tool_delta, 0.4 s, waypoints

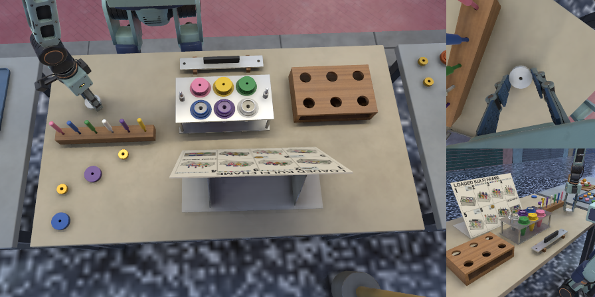R -414 984 494, 0 100 0, -72 0 69, 48. Base. Camera 1022, 1 95 32, 100 -1 0

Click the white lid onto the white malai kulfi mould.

R389424442500500501492 B500500500
